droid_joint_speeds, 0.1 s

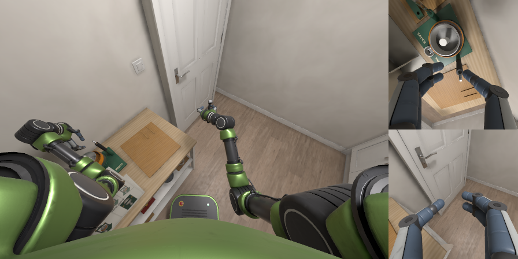R joints -12 4 109 38 -56 71, 660 -56 298, 87 3 -49, 5 -100 1, 33, tips 0 -26 145, 12 24 147, -12 25 146. L joints 58 22 100 23 -91 149, 401 650 268, -3 -3 -100, 94 33 -4, 36, tips 0 27 145, 12 -26 146, -12 -26 147. Torso joints 757. Base. Head 2 58. Camera 103 4 929, 53 2 -85, 3 -100 0

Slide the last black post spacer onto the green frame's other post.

[0.01, 0.00, -0.01, 0.01, 0.00, -0.01, 0.74, 0.000, 0.000, 0.000, 0.000, 0.000, 0.000, 0.000, 0.000, 0.000, 0.46, 0.07, -0.10, 0.15, -0.06, -0.23, 0.72, 0.000, 0.000, 0.000, 0.000, 0.000, 0.000, 0.000, 0.000, 0.000, 0.000, 0.000, 0.000, 0.00, 0.00, 0.00]
